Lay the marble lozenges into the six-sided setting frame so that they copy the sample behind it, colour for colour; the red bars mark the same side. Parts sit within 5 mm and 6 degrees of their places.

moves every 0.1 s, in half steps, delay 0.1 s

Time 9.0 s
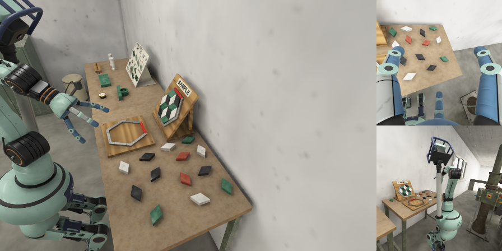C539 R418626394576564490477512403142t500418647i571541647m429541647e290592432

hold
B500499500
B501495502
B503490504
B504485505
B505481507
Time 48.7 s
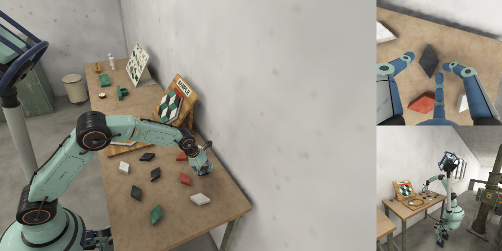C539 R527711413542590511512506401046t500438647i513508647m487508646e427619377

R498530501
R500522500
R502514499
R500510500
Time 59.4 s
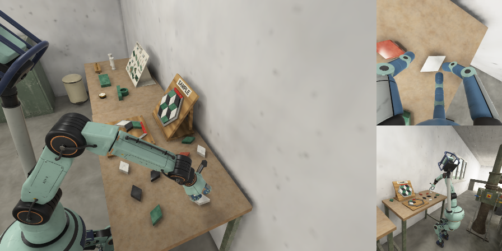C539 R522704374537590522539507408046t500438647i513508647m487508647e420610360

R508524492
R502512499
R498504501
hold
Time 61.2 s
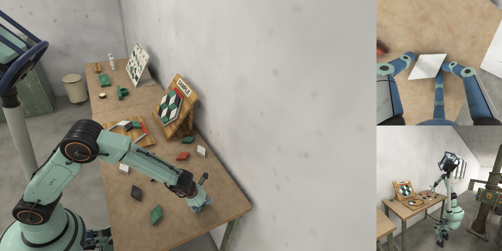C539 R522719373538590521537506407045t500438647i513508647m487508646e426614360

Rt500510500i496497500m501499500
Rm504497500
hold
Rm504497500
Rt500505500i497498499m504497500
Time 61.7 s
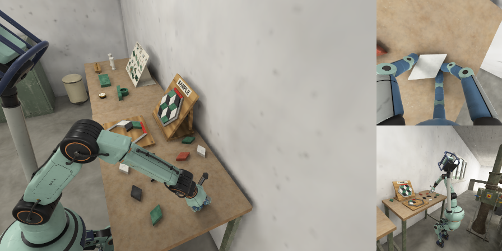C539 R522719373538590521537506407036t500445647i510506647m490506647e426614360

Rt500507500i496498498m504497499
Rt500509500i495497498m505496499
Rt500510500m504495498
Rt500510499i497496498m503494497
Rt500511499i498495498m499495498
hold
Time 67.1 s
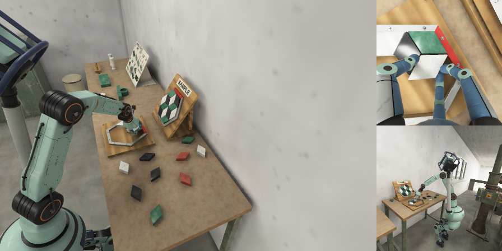C539 R428713488510589544581519444032t500448647i507506646m491506647e398608393

R500502504504500505500
hold
R498500501500500500500t500499500i504497500m502497498
Rt500498500i506495500m503496497
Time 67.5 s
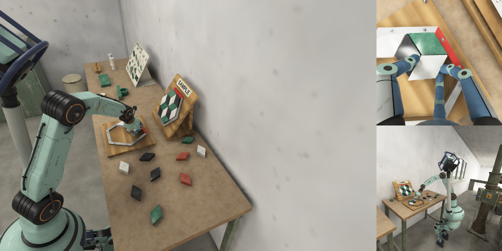C539 R428714489508589545581521445033t500448647i507507646m491507647e398608394

Ri507495500m504494496
Rt500490500i507498500m497499499
Rt500487499i505501500m495500500
Rt500487498i503504499m494501500
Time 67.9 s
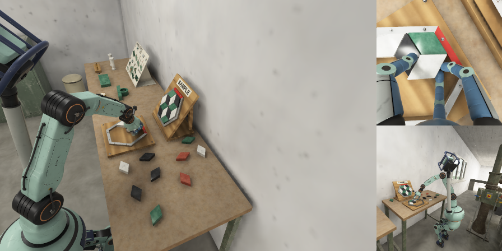C539 R428714489508589545580521444040t500441647i512505646m491506646e398608394

Rt500496500i501507500m494503502
Rt500503500i499504500m493504502
Rt500505501i499501501m496504503
Rm500501501
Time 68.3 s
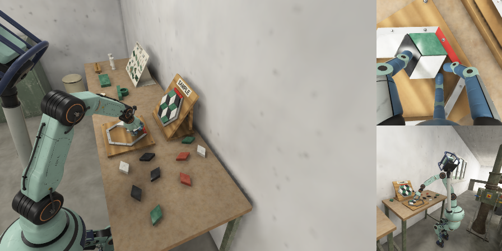C539 R428714489508589545581521445051t500435646i514510646m484510647e398608394

Ri499498500m503498499
Rt500501500m506496498
Ri500499500m504497499
Ri500499500m501499499
hold
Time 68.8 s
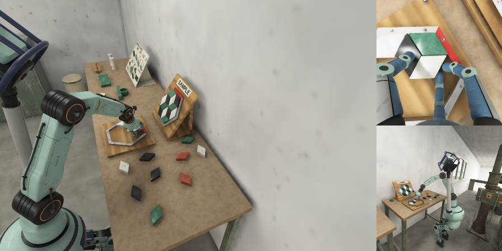C539 R428714489508589545581521445046t500438646i513508647m487508646e398608394

Rm499500499
R500498500m498499500
R500484500
R503468497m500500501
R516448482497500497500m501500501
R536436462495502493500
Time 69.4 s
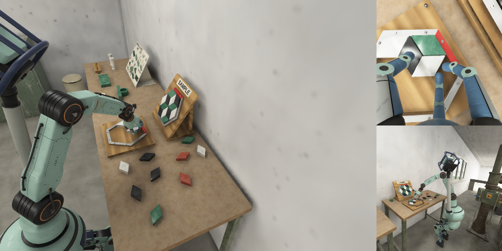C539 R429709488508589545581521445046t500438646i513508646m486508647e398607392

R560448438494502492500m501500500
R576472420492502492500
R586488412492502492500
R588498413494502492500
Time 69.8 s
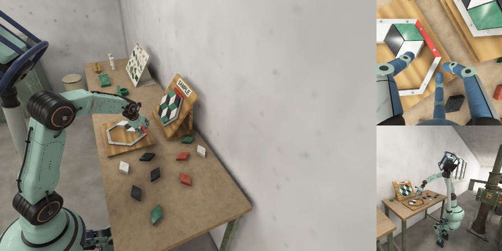C539 R443699474514590541581514443046t500438646i513508646m487508647e397603382

R594502421494502492500
R601500438495502493500
R612502461496500495500
R621502486498500495500
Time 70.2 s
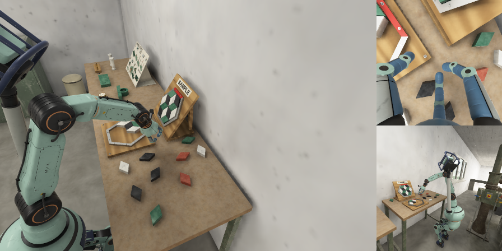C539 R464699458518591538581508442046t500438646i513508646m487508647e399602377

R621502512498502495500
R617502531
R613504544500500496500
R612506546
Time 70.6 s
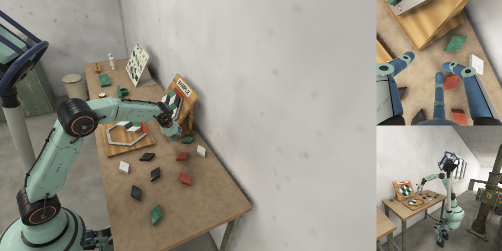C539 R493700463520591537581505442046t500438646i513508646m487508647e417615387

R600516543503500497500
R582524536504500498500
R555530526504500498500
R531532515
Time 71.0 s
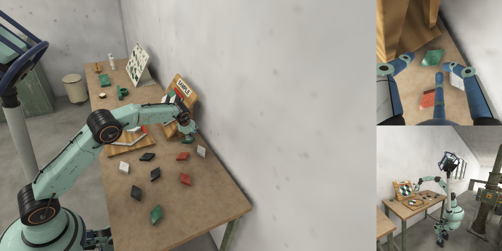C539 R510703470520590538581506442046t500438646i513508646m487508647e428628394

R512522508
R503512503502500499500
hold
R498504501
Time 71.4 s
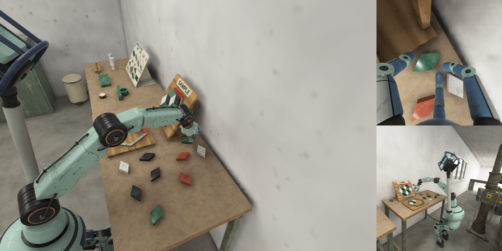C539 R513707471521590539582506442046t500438646i513508646m487508647e431634396

hold
hold
hold
R498516505
R496530511500498500500
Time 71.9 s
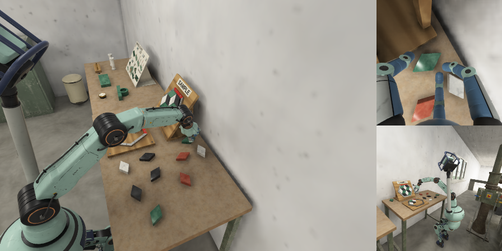C539 R512708471521590539582506442046t500438646i513508646m487508647e431634396

R498536510
R500534504
R500528500
R499522498
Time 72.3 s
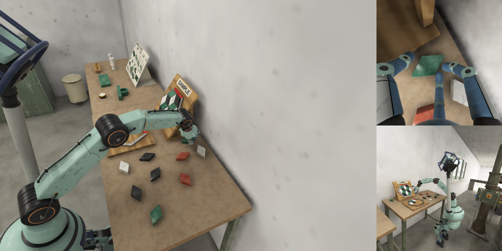C539 R512715473520590539582506443046t500438646i513508646m487508647e432636398

R499516498
R500510500
hold
hold
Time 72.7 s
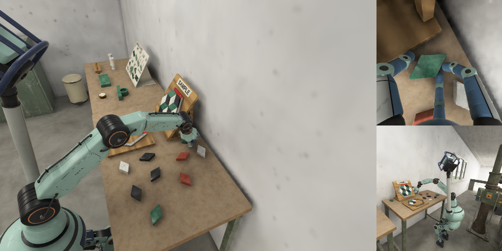C539 R512719473521590539582506443046t500438646i513508646m487508647e433637398

Rm499499499
Rm499500499
Rt500510500i496497500m504497500
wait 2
Rm504497500
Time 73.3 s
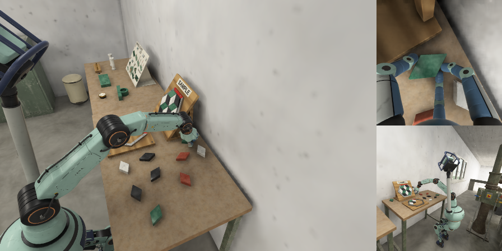C539 R512719473521590539582506443036t500446646i510506647m490506648e433637398

Rt500504500i497498499m504496499
Rt500506500i496497499m505495498
Rt500508501i495496499m505495497
Rt500509501
Rt500510500i497496498m502495497
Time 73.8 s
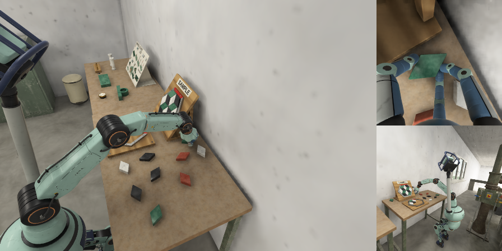C539 R512719473521590539582506443033t500446647i508505647m492506648e433637398

Rt500511500i498495498m500495498
R502502499
hold
hold
R500486500
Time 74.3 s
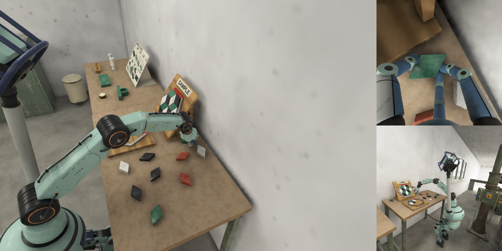C539 R512719473520590539582506443032t500447647i507505647m491506647e433637398

R500466500
R494438496
R482424488499496498500
R471432478492472486500
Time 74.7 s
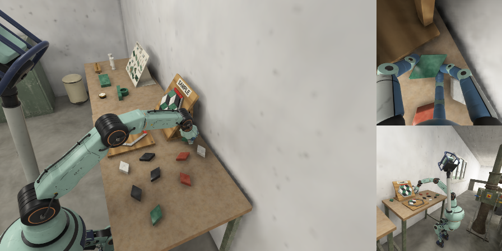C539 R512712472521590539582506443032t500448648i507506647m491506647e431634397

R461454471485448476500
R455476467483438471500
R450488465479434468500
R448494466479434468500
